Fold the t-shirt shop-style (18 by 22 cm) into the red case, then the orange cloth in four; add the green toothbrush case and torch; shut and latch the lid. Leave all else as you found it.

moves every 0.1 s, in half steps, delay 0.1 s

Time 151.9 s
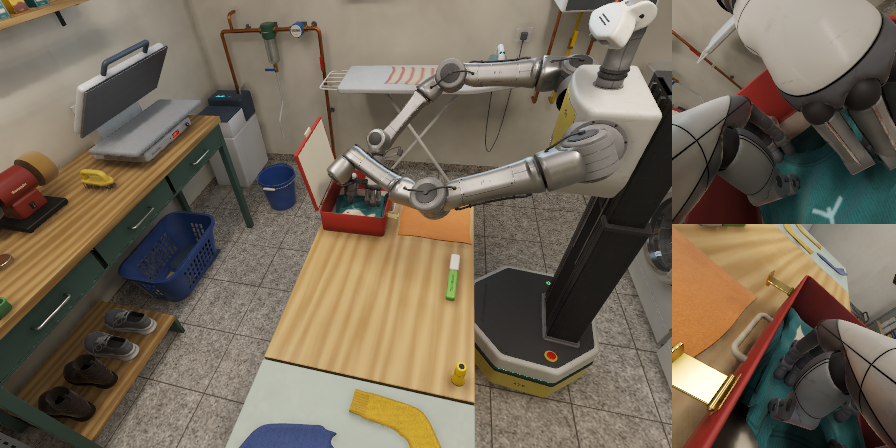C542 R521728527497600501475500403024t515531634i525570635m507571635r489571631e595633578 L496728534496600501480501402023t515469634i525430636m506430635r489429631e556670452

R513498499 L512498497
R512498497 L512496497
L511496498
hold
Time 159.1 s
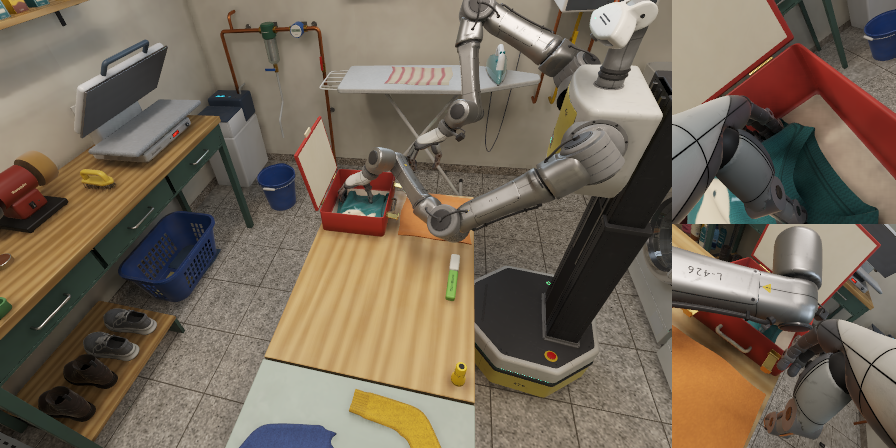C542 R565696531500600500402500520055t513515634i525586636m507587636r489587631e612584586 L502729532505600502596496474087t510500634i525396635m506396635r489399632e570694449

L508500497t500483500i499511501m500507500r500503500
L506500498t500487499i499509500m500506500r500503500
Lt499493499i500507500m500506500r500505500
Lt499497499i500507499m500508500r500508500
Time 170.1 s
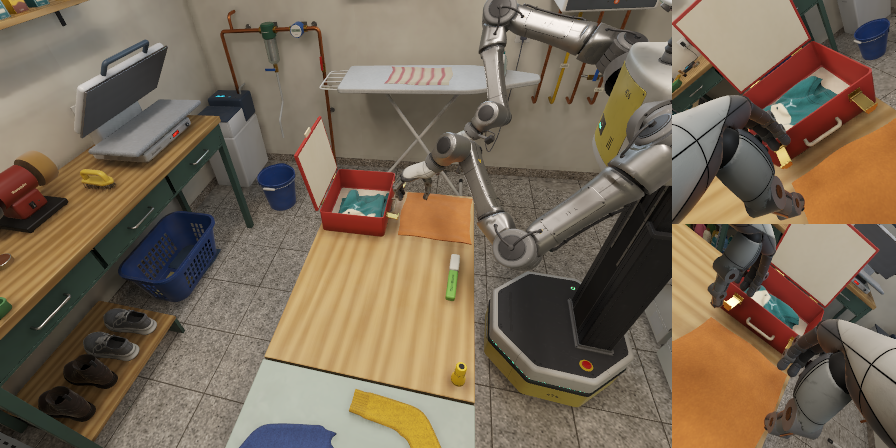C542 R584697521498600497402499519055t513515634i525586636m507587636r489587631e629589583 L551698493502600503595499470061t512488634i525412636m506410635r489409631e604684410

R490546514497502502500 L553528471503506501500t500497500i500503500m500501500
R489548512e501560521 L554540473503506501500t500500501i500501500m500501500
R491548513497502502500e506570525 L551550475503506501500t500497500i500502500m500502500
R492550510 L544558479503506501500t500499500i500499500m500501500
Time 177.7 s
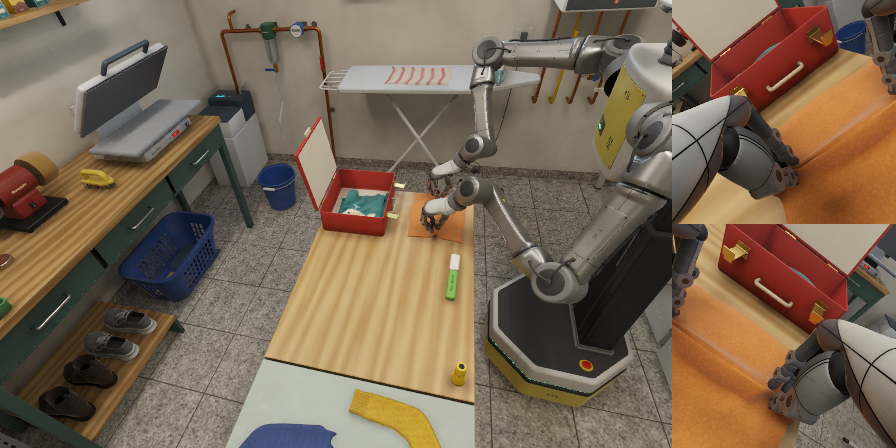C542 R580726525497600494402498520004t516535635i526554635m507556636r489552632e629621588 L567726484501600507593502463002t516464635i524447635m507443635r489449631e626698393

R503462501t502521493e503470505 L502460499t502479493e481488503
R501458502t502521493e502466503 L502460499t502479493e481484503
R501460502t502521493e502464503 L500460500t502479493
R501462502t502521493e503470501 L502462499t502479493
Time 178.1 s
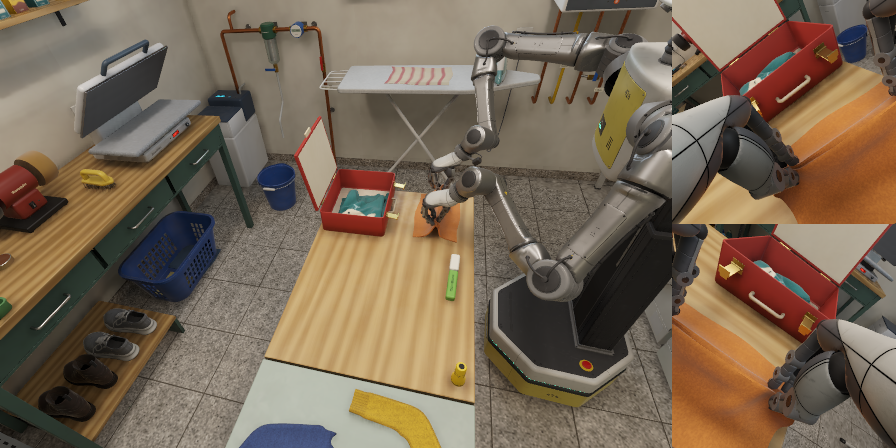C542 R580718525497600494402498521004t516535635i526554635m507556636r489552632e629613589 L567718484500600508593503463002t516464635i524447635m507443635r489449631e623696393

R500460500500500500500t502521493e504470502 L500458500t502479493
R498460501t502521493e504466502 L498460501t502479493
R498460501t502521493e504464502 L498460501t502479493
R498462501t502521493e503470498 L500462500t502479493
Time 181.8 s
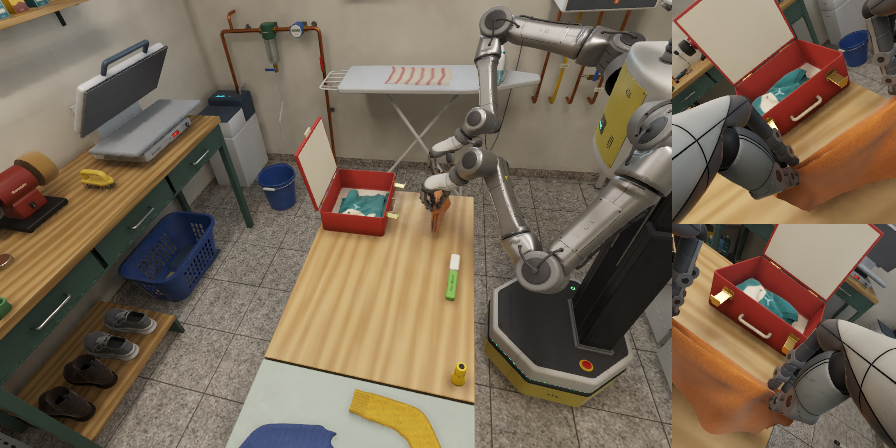C542 R577703525497600494402498521004t516535635i526554635m507556636r489552632e631600590 L565703484501600507593502463002t516464635i524447635m507443635r489449631e615691396

R451498498499500503500t502521493 L451498498t502479493
R447498498t502521493e484502475 L445498495t502479493
R447498498t502521493 L446498496501500502500t502479493
R457498499501500502500t502521493 L455498496t502479493
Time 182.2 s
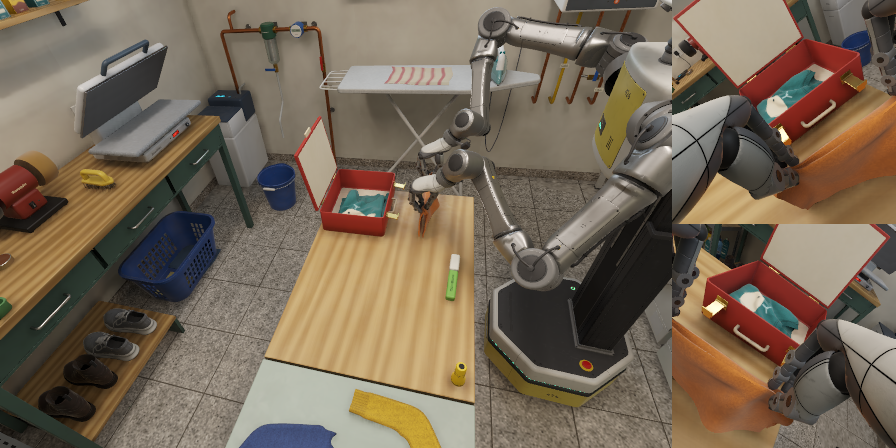C542 R568703525496600493402498521004t516535635i526554635m507556636r489552632e629600586 L556703484500600507593502462002t516464635i524447635m507443635r489449631e612688396

R468496499t502521493 L467496497t502479493
R486498500t502521493 L485498498t502479493
R497498499499500503500t502521493 Lt502479493
R507504500500500504500t502521493 L508504497500500504500t502479493
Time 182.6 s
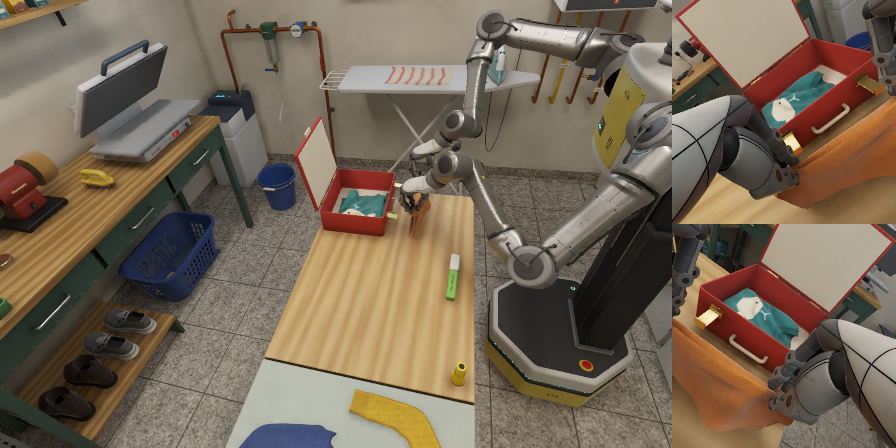C542 R560703524496600494402497521004t516535635i526554635m507556636r489552632e627601583 L548703484500600508593503463002t516464635i524447635m507443635r489449631e609686397

R513510499503500508500t502521493 L514508496503500508500t502479493
R522516493502500511500t502521493 L522514493505500511500t502479493
R529518489503500512500t502521493 L529518489506500513500t502479493
R534518490503500512500t502521493e499538503 L533520489505500511500t502479493
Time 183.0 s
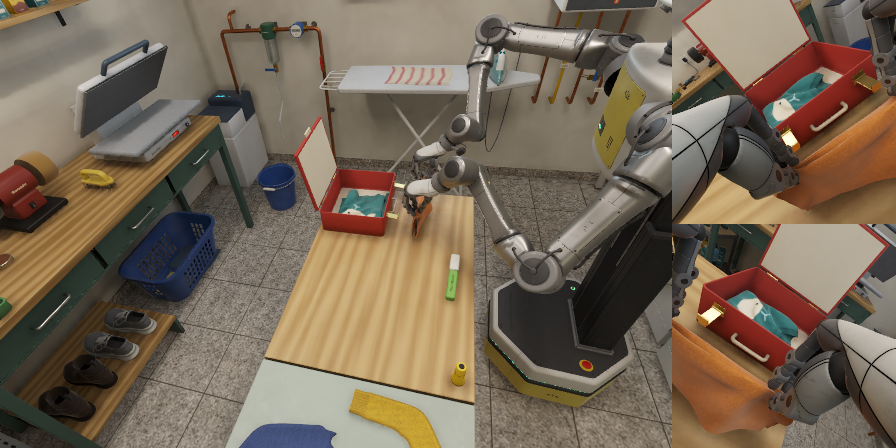C542 R563706523490599495403491521004t516535635i526554636m507557636r489552632e627605584 L551706483494599510592509463002t516464635i524447635m507443635r489449631e613689394

R536518489501500513500t502521493e499534503 L536518489505500511500t502479493
R539518490501500513500t502520494m499493497 L536518489505500511500t502480493
R537518491503500512500t502520494 L536518489505500511500t502480493
R537520491502500511500t502520493 L534520490504500510500t502480493
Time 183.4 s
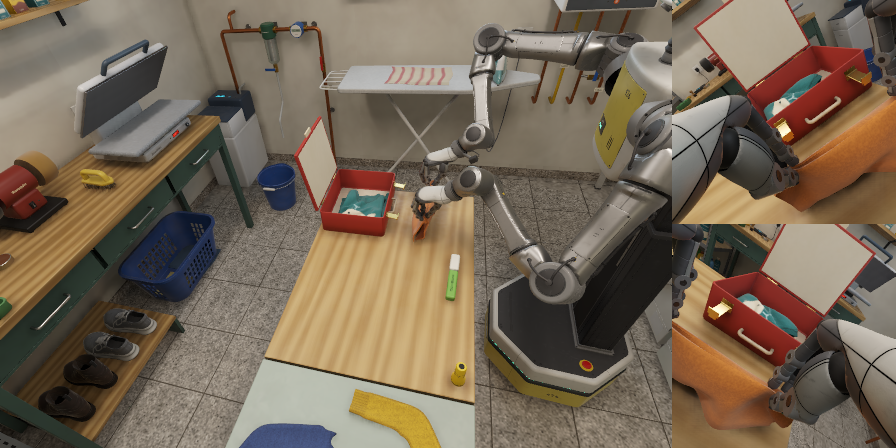C542 R570709521480598497404481521004t516536635i527554636m506557636r489552632e627612586 L557710480486598514591518463002t516464635i525447635m507443636r489449631e622694389

R535522492502500511500t502520493 L535520492504500510500t502480493
R535520492502500511500t502520493e500536496 L535520492504500510500t502480493e539516480
R532520491502500511500t502520493e504542502 L534520490505500511500t502480493
R532522491504500510500t502520494e513562509 L532520491504500510500t502480493
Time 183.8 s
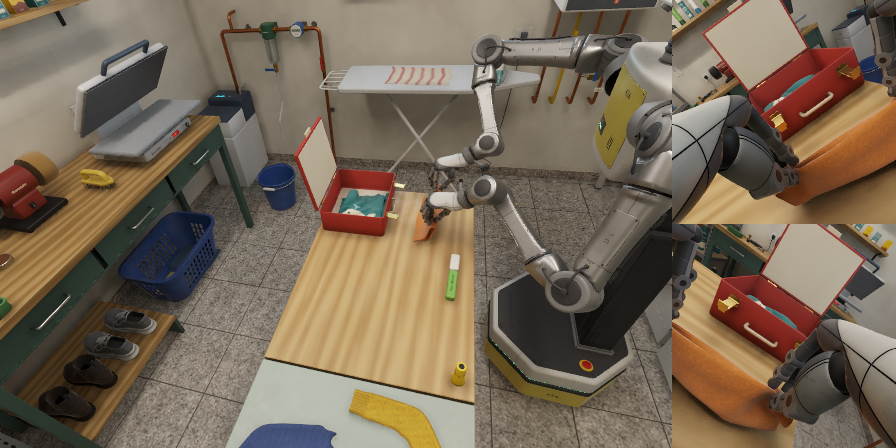C542 R577714520473596498406474520004t516536635i527554636m506557637r489552632e627620586 L564714479479596516590526464002t516463635i525447635m507442636r489449631e632698385

R533524493504500510500t502520494 L532522491504500510500t502480493m499507497
R533524493501500509500t502520494 L532524491504500510500t502480493
R532524491501500509500t502520494 L532524491504500510500t502480493
R531522492502500511500t502519493e512550500 L531524492504500510500t502480494
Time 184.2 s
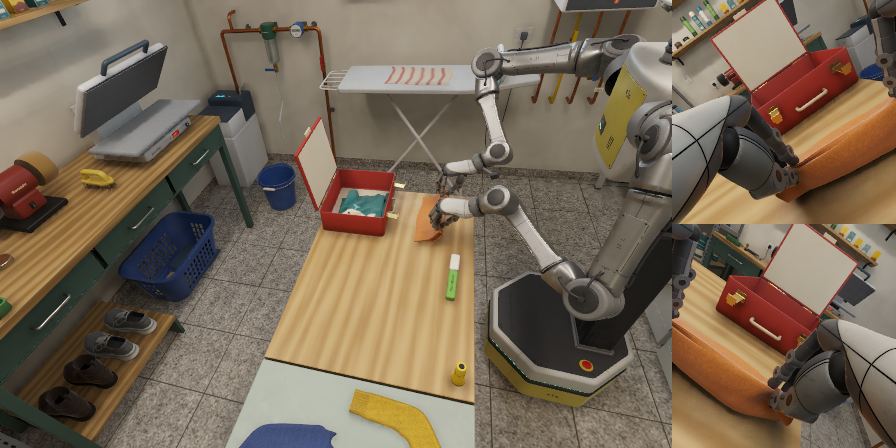C542 R583719518467594500408467520004t516537635i527555636m506558637r489552632e629631586 L570719477472594519588533465002t516463635i525447635m507443636r489449631e642701382

R531524492502500511500t502519493e521564503 L531524492504500510500t502480494
R533524493503500508500t502519493e520558502 L532524491503500508500t502480494
R533524493503500508500t502519494 L532524491503500508500t502480493
R532522491502500511500t502519494e519552497 L532522491504500510500t502480493
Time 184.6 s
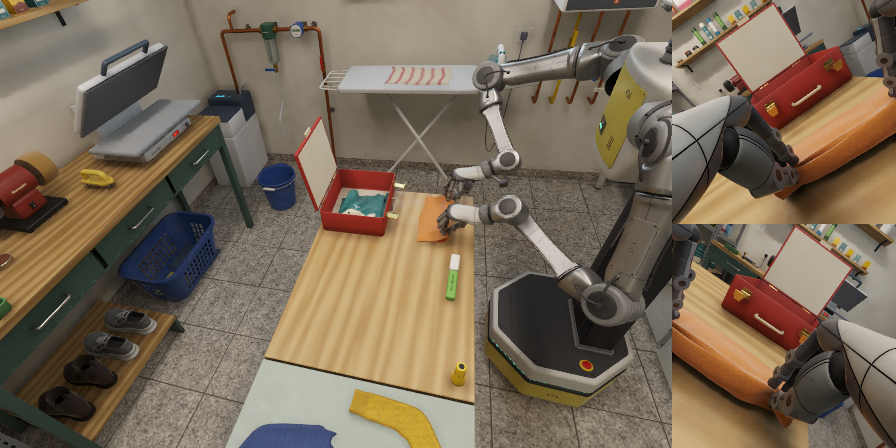C542 R588723517461592501410462519004t516537634i527555636m506558637r489552632e633643586 L576723475467592521586539466002t516463635i525446636m507442636r489449631e653704379

R531522492502500511500t502519494e528560503 L531522492504502510500t502480493
R526518493t502519494e524548501 L526518493504502507500t502481493
R520514494500500504500t502519494e513528499 L520514494503500505500t502481493
R511508498t502519494 Lt502481493
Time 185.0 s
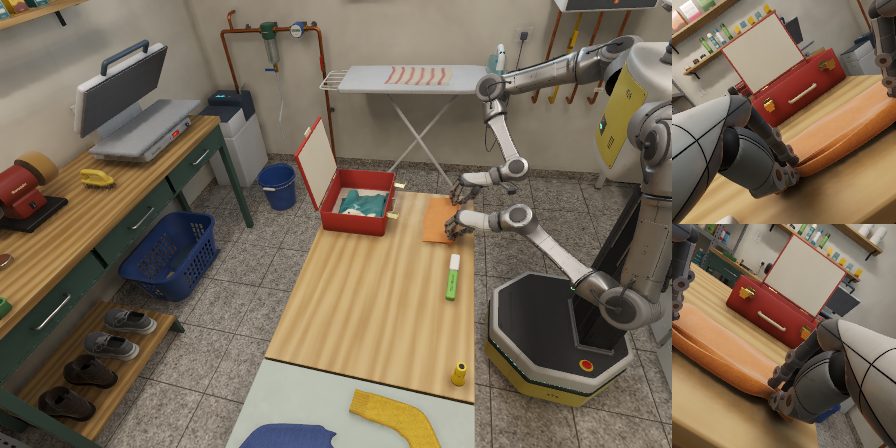C542 R594728515456590503412456519004t516537635i527555636m506558637r489552632e637654586 L582728474461589523583545466002t516462635i525446636m507442636r489449631e664705377

R504502500t502519494 L504502500t502480493
Rt502519494 Lt502480493
Rt502519494 Lt502480493
Rt502519494i495487495m500492496 Lt502481493
R503498501t501510497i498497499m500501498r499508501 Lt501489496i499504498m500500498r499492501
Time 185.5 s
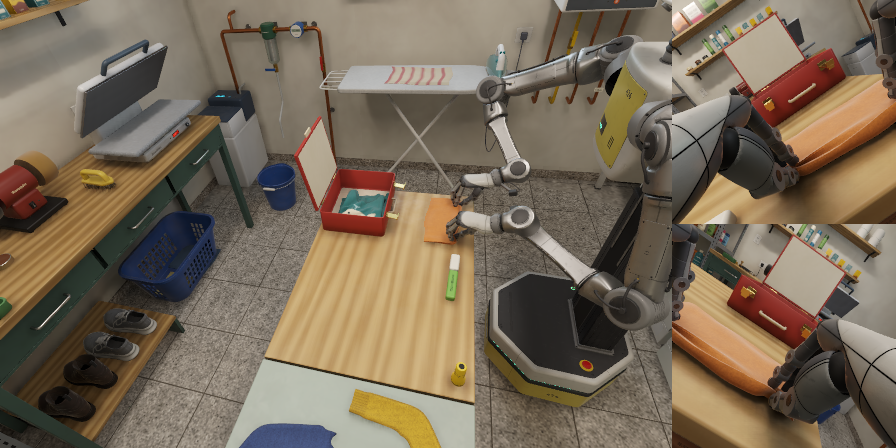C542 R595729515455589503413455519004t516537635i527555636m506558637r489552632e638656586 L583729474460589524583546467002t516463634i525446636m507442636r489449631e666705377

R503496501t498491499i501518502m500514499r499526502 L503496498t498506499i501485501m500486499r499481502
R503496501t496476500i501533501m500526500r500538501 L503496498499500498500t497519500i501472501m500478500r500472501
Rt496473499i501532499m500529499r501527499 Lt496522500i501470499m500475500r500474499
R504496500i498522496r501511498 L503496501i499480498m500485500
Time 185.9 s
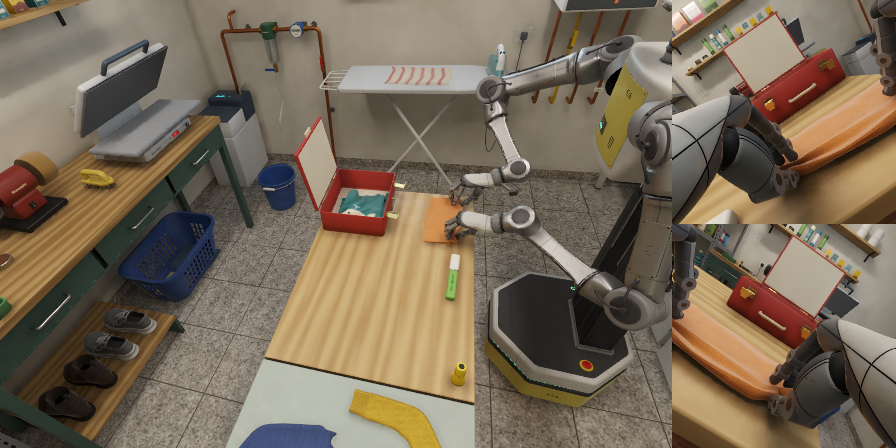C542 R595728515455589503413455519027t515528634i527570639m506572636r488577634e638655586 L583729473461589523583545467021t515469634i525433637m507430635r488430633e666705377

Rm500510499r500505498 L504494500t499506500i499493499r500492499
R506498498499500498500t498491500m500503500 L504494500t499504500
R506496498t499492500 L504494500499500498500
R511484498498498494500t499492500 L507482500497500495500
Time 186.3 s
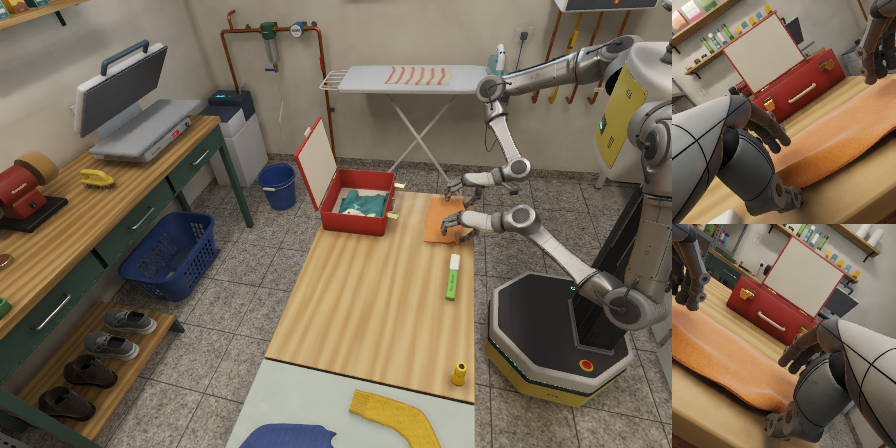C542 R596728515455589502413455519063t513513633i525592635m506592635r489591631e638655586 L583728473461589523583545466053t513484634i525414636m507415635r488414631e666705377

R512470497498498489500t499494500 L511470498496500490500t500499500
R508462497500490488500t500500501e489452516 L513462494494498487500t500499500
R501462497501480487500t501504500 L510460489493498485500
R494466494503472486500t501504500 L503464479493498485500e458488489
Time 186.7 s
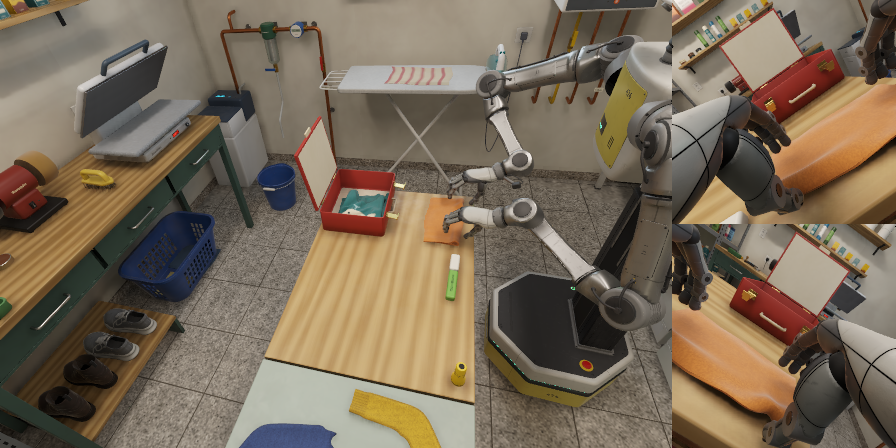C542 R598723514461592500409461517070t511506634i525592635m506592635r489592631e637650589 L585723472467592521586539466053t513484634i525414636m507415635r488413631e662704376

R489470493501468487500 L495466470493498488500e458482482
R485472491501466487500 L488472463493496488500e463480479
R483474487501464487500 L484474456493496488500e465476475
R479478485501464487500 L482478452493496488500e466472469
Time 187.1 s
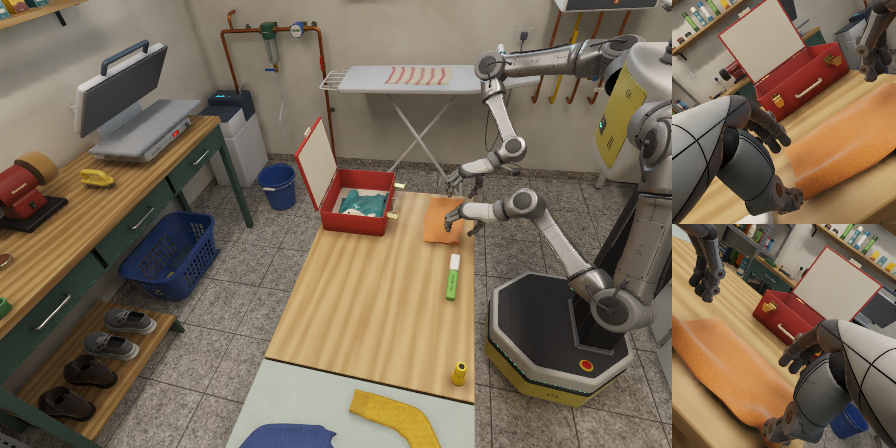C542 R595717512470595495405470495066t512510634i525592635m506592635r489592631e635635593 L584716466475596516590529466053t513484634i525414636m507415635r488413631e654701373

R476482484500466488500 L481480451493496488500
R478486483500466488500 L482484452493496488500
R479490485502464489500 L483490454494498490500
R481492488504464491500e490458492 L483494459495498492500
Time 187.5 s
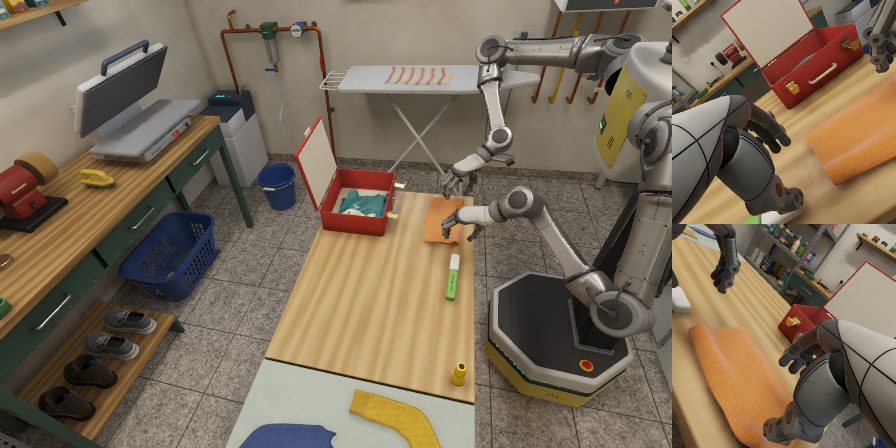C542 R591714508481598489407478471066t512510634i525592635m506592635r489592631e634622594 L581713456484598510593519467053t513484634i525414636m507415635r488413631e649695366

R483494487502464492500e490464492 L488496463496498493500
R484498486503464493500 L490496466497498495500
R484500486504464495500 L490498466498498494500
R485502488504464495500 L491498468498498494500
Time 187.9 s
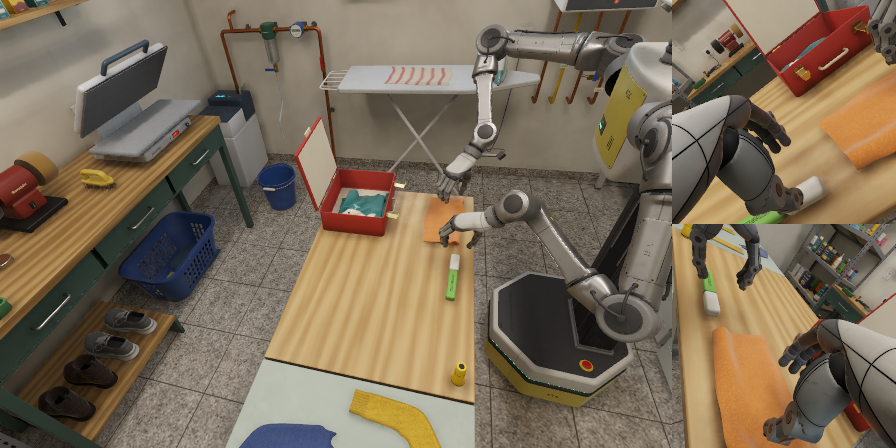C542 R587713505490599489417485446066t512510634i525592635m506592635r489592631e632614592 L578712447489599507594512468053t513484634i525414636m507415635r488413631e647689360

R485502488504464495500 L491500468497498495500
R485504488504464495500 L491500468498498497500
R486506485505464497500 L491500468498500497500
R486508485505464497500 L492502469498500497500
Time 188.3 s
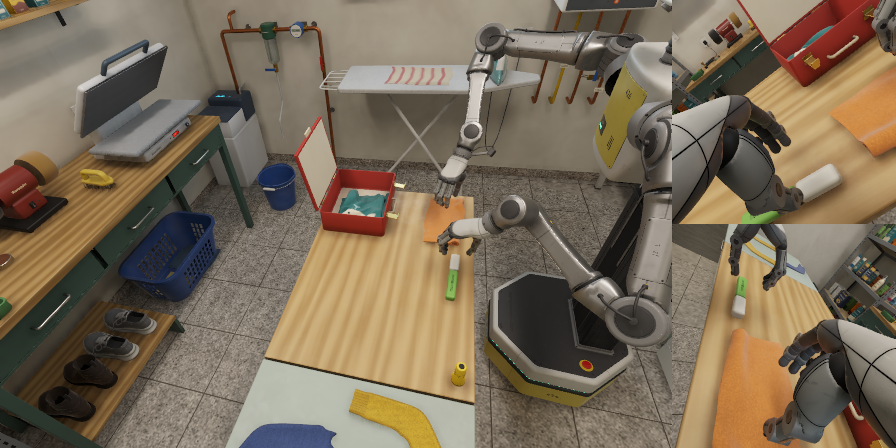C542 R584714502496599490434490426066t512510634i525592635m506592635r489592631e629612589 L575713440493600506595508469053t513484634i525414636m507415635r488413631e647685355

R486510485504464495500 L491502470497498495500
R486512485504466495500 L492504472498498494500e495476482
R487516487504466495500 L493504474e495476482
R491514489505472497500 L496504479498500497500e499484487
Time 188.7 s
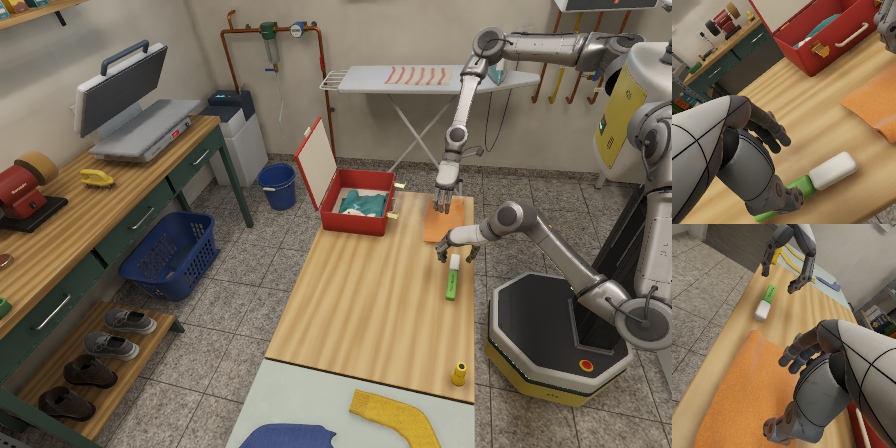C542 R581716499501600494456495410066t512510634i525592635m506592635r489592631e626614583 L573714434497600505595504469053t513484634i525414636m507415635r488413631e647680350

R495510492503480498500 L498504485e498492494
R497504495502488499500 L500500493
L502498499500498500500
hold
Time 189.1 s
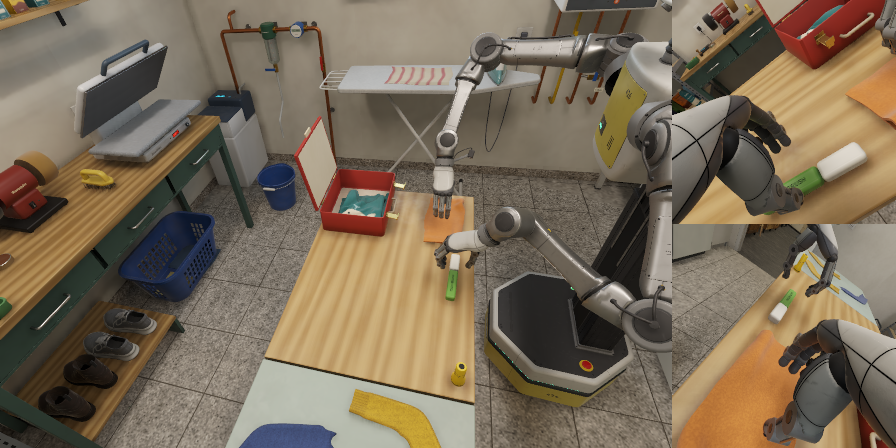C542 R579719497505600497471498404066t512510634i525592635m506592635r489592631e623617578 L572715430499600504595502469053t513484634i525414636m507415635r488413631e648678348

L501498502500500500500
hold
hold
R503504501 L503498501
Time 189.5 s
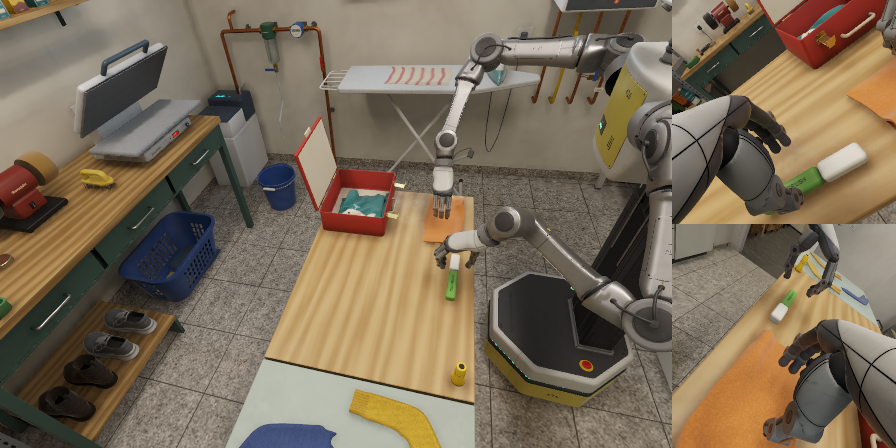C542 R579719497505600497471498404066t512510634i525592635m506592635r489592631e623617578 L572715430499600504595502470053t513484634i525414636m507415635r488413631e647678348

R504510500
R504516500
R504520500
R506524501
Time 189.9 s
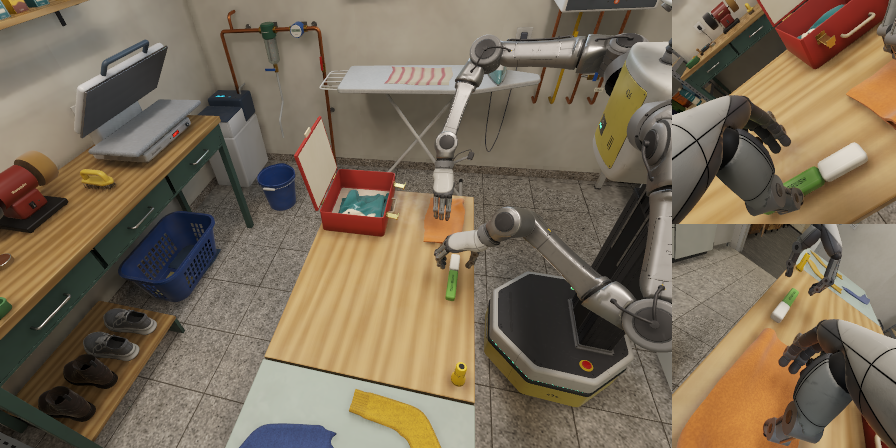C542 R579721497505600497471498404066t512510634i525592635m506592635r489592631e622619578 L572715430499600504595502470053t513484634i525414636m507415635r488413631e647678348

R506524501
R504520500502500499500
R504516500
R503512501
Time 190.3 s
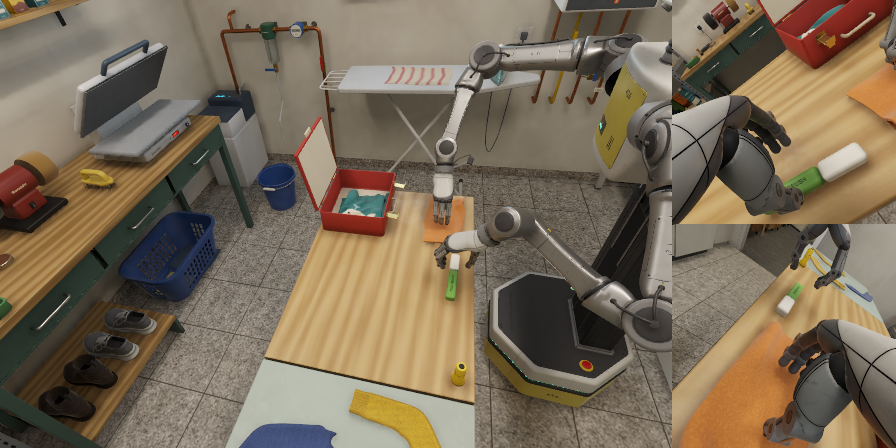C542 R580726497505600497471498404066t512510634i525592635m506592635r489592631e622623577 L572715430499600504595502470053t513484634i525414636m507415635r488413631e647678348

R504510502
R504510502
R503510501
R503506501
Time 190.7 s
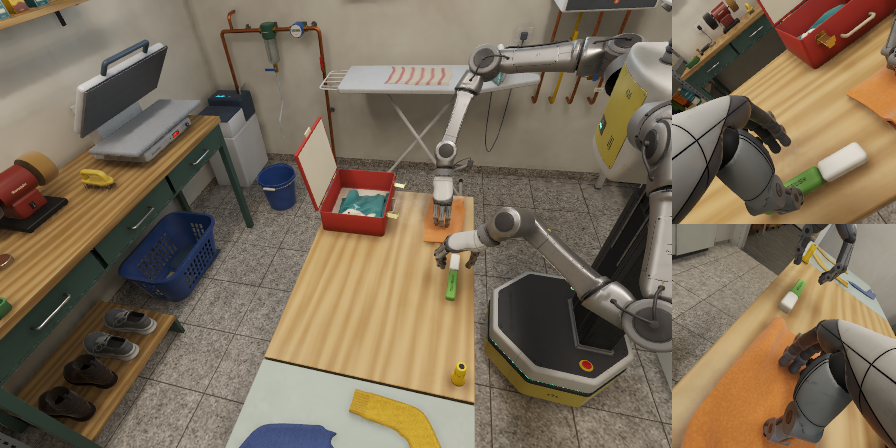C542 R580729497505600498471499404066t512510634i525592635m506592635r489592631e622625576 L572715430499600504595502470053t513484634i525414636m507415635r488413631e647678348

hold
Ri500499500
Rt500501500
Rt500503500i500498500m500499500r500498500
Rt501506500i500495500m500495500r500495500
Ri500494500r500495500
Rt501505500i500495500m500495500r500495500
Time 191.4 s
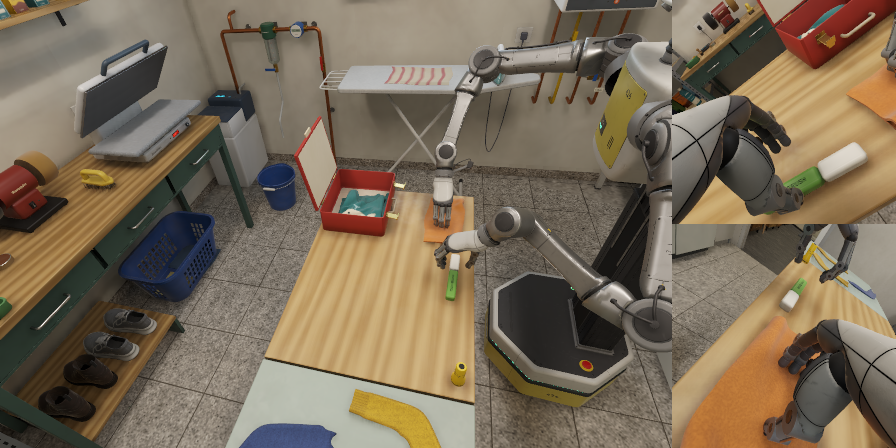C542 R580730497505600498471499404063t512511634i525590635m506590635r489590631e622626576 L572715430499600504595502470053t513484634i525414636m507415635r488413631e647678348

Rt501505500i500495500m500495500r500495500
Ri500495500m500495500r500495500
Rt501504500i500495500m500495500r500495500
Rt501504500i500495500m500496500r500495500
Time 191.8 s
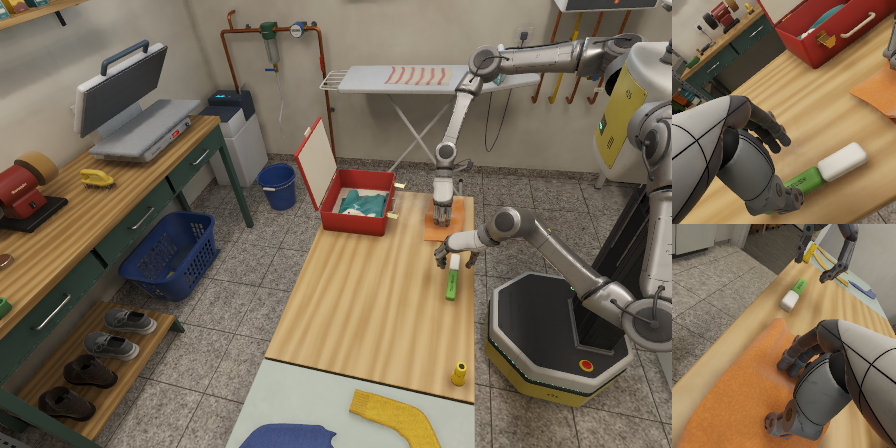C542 R580730497505600498471499404052t513516634i525584635m506584635r489584631e622626576 L572715430499600504595502470053t513484634i525414636m507415635r488413631e647678348

Ri500495500m500496500r500495500
Rt501504500i500495500m500496500r500495500
Rt501504500i500495500m500496500r500495500
Rt501504500i500495500m500496500r500495500
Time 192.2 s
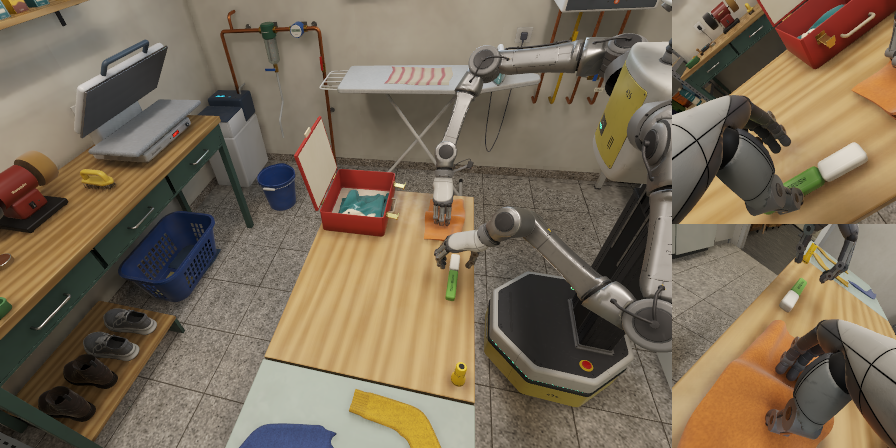C542 R580730497505600498471499404043t513519634i525578635m506579635r489578631e622626576 L572715430499600504595502470053t513484634i525414636m507415635r488413631e647678348

Rt501504500i500495500m500496500r500495500
Rt501504501i500495500m500496501r500495500
Ri500495500m500496501r500495500
Rt501505500i500495500m500496500r500495500
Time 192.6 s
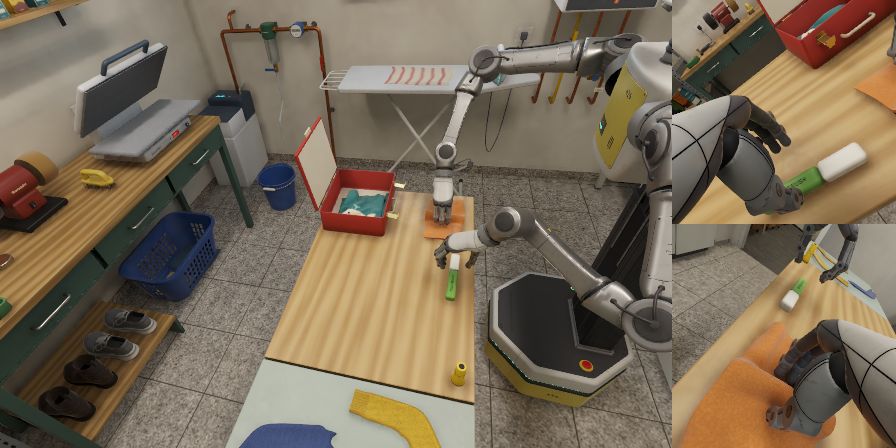C542 R580730497505600498471499404034t514523634i525573636m506574635r489572631e622626576 L572715430499600504595502470053t513484634i525414636m507415635r488413631e647678348

Rt501507500i500494500m500495500r500495500
Rt501507500i500494500m500495500r500495500
Rt501506500i500494500r500494500
Rt501506499i500494499m500495500r500494500
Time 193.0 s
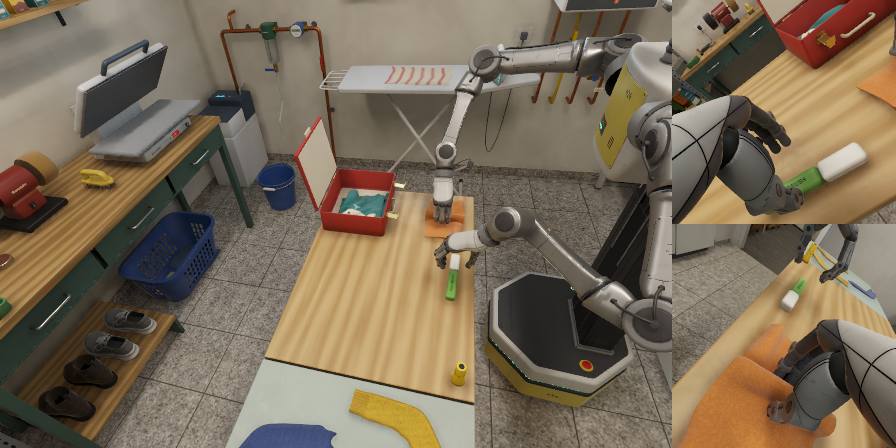C542 R580730497505600498471499404023t515528635i525566636m506568635r489566632e622626576 L572715430499600504595502470053t513484634i525414636m507415635r488413631e647678348

Rt501507499i500493499m500495500r500494500
Rt501506500i500494500r500494500
Ri499495500m500495500r500494500
Rt500502499i499493499m500495500r500494499
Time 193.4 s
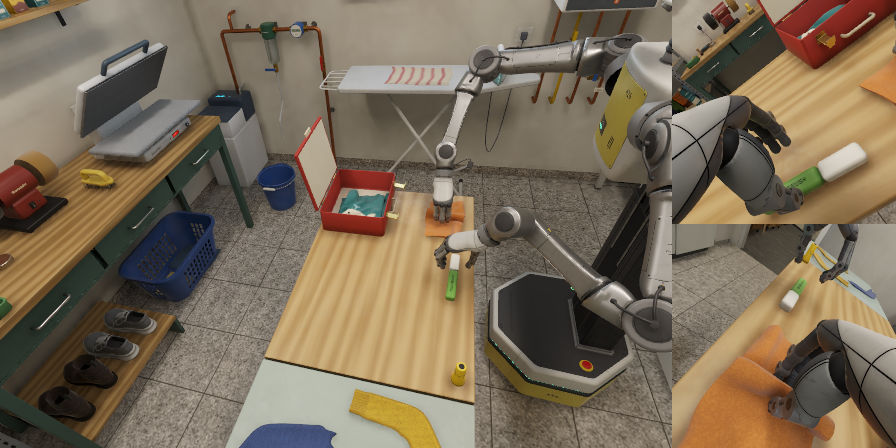C542 R580730497505600498471499404014t515532635i526561636m506563635r489559632e622626576 L572715430499600504595502470053t513484634i525414636m507415635r488413631e647678348

Ri499492499m500495500r500494499
Ri500492498m500494499
Rm500494499
Ri499498500m500494500
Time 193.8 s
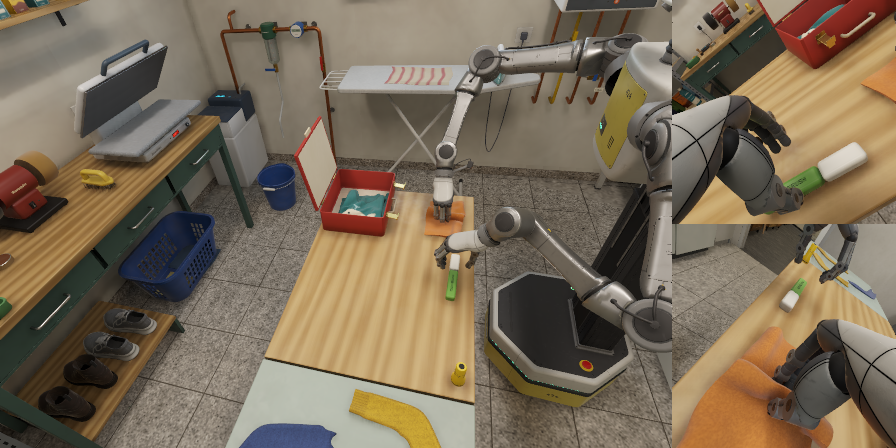C542 R580730497505600498471499404012t515529635i525556636m507558636r489553632e622626576 L572715430499600504595502470053t513484634i525414636m507415635r488413631e647678348

Rm500494500
Rt501508499i499497499m500498499
Rt502516497i498492497m499497497
Rt503522495i497489496m499495497
Rt503523493i497488495m499494497
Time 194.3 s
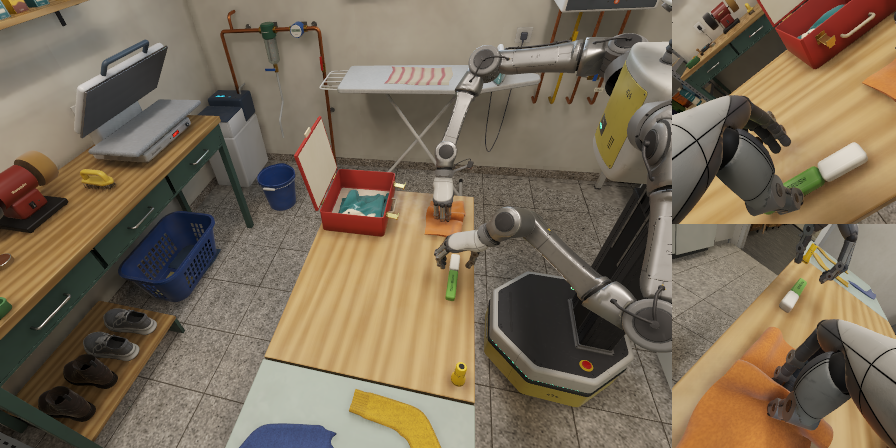C542 R580730497505600498471499404010t515529635i525555636m507555636r489552632e622626576 L572715430499600504595502470053t513484634i525414636m507415635r488413631e647678348

R501502502t502522493
Rt503523493i498488495m500493497
Rt502522494
Rt502522494
Rt502523494
Rt503523494
Rt503523494
Rt503523494
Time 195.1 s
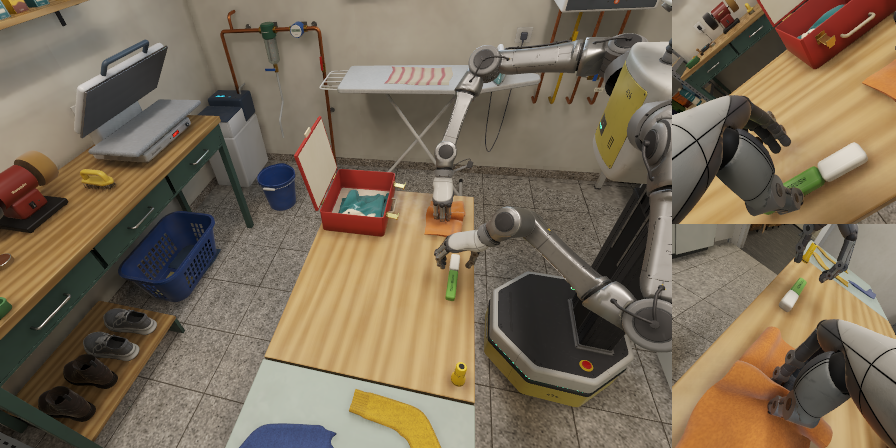C542 R580730497505600498471499404008t515531635i527554636m507555636r489553632e622626576 L572715430499600504595502470053t513484634i525414636m507415635r488413631e647678348

Rt503523493
Rt503523493i495488495
Rt503523493
Rt503523493
Rt503523493
Rt503523493
Rt503523493
Rt503523493
Rt503523493
Rt503523493
Rt503523493
Rt503523493
Rt503523493
Rt503523493
Rt503523493
Rt503523493
R503500501t503523493
R503492501t503523493
R504480502t503523493
R504464502t503523493
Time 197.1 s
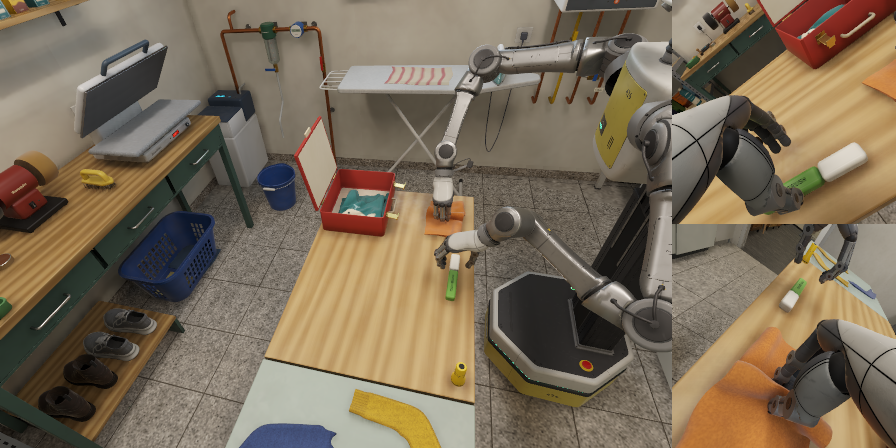C542 R580729497505600498471499404008t515531635i525555636m507555636r489553632e622625576 L572715430499600504595502470053t513484634i525414636m507415635r488413631e647678348

R503450501t503523493m499492497
R503446501t503523493
R503446501t503523493
R499444503499500503500t503523493i497487495
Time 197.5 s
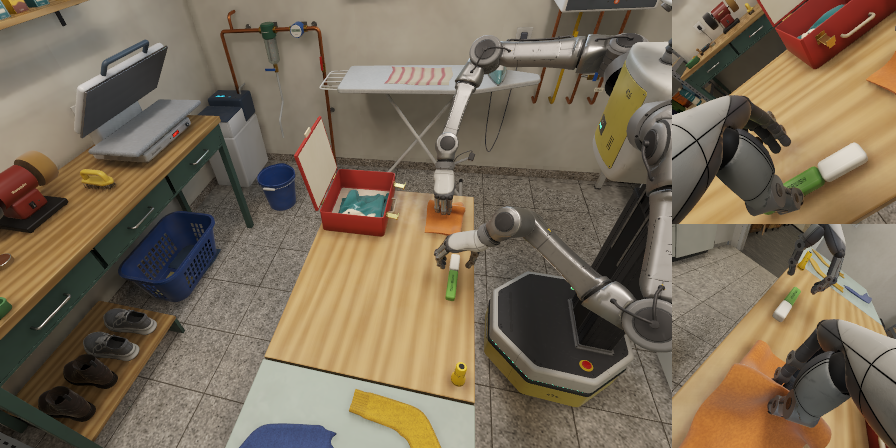C542 R580721497505600498471499404007t515531635i525554636m507555636r489553632e622617577 L572715430499600504595502470053t513484634i525414636m507415635r488413631e647678348

R497444502t503524493
R497446502499498503500t503524493
R496446500t503524493m499492496
R493446500499498503500t503525493
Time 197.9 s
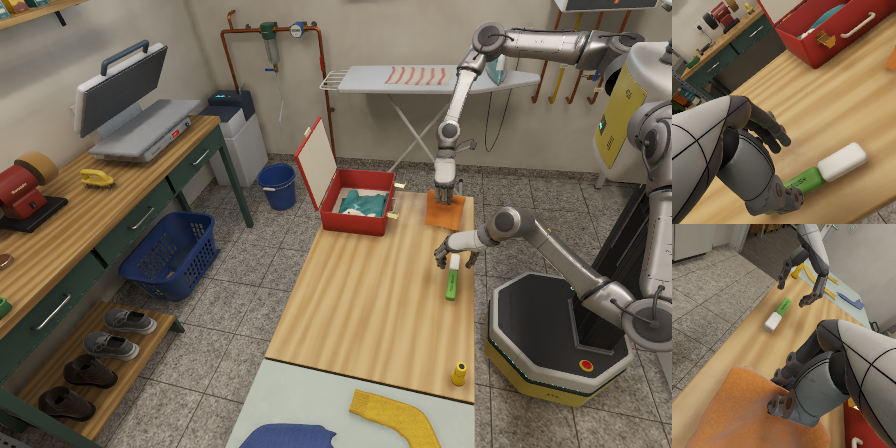C542 R579709497503600498472498404007t515531635i525553635m507555637r489553632e623607578 L572715430499600504595502470053t513484634i525414636m507415635r488413631e647678348

R491448501500498504500t503525493
R488448500t503525493e504470500
R487448499500500504500t503525493
R485450498500500504500t503525493
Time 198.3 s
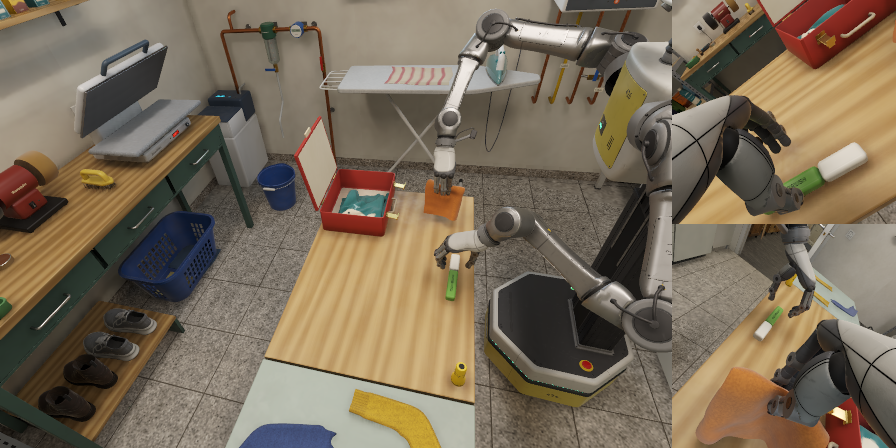C542 R577698497501600498473498404007t515531635i525553635m508555637r489553632e624599579 L572715430499600504595502470053t513484634i525414636m507415635r488413631e647678348

R483450496500498504500t503525492
R478452495t503525492
R475452494499498503500t503525492m498491496
R474454493500498504500t503525493
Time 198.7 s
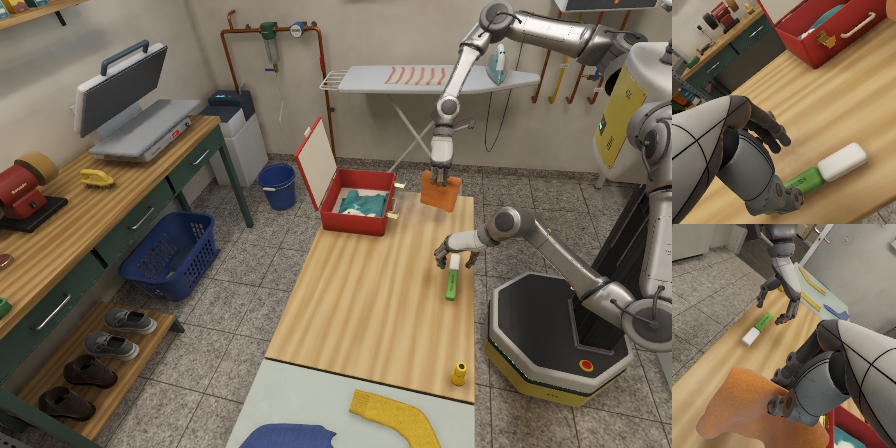C542 R572688496498600498474498404007t515531635i525553635m508555637r489553632e625592577 L572715430499600504595502470053t513484634i525414636m507415635r488413631e647678348

R474454493499500506500t503525493
R477462493500500504500t503525492
R482472497t503525492
R492484498t503525492
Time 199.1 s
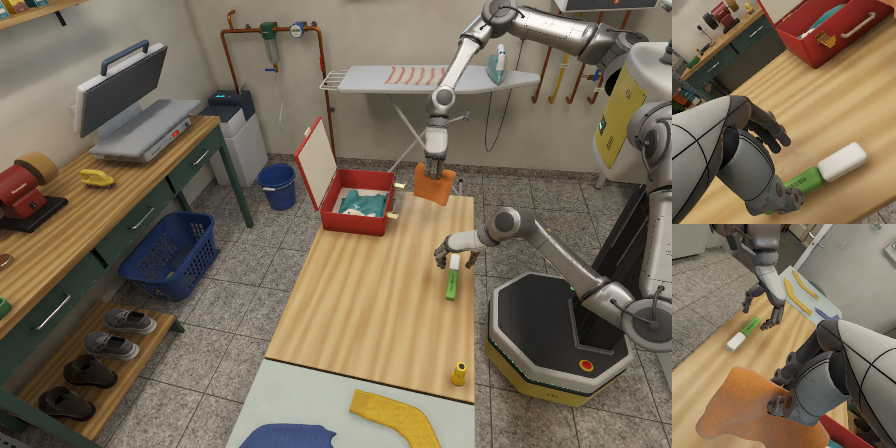C542 R566679494495600498474497403007t515531636i525553635m506554637r489553632e625587574 L572715430499600504595502470053t513484634i525414636m507415635r488413631e647678348

R499492498498500501500t503525492
R503498501t503525492
Rt503525492
Rt503525492
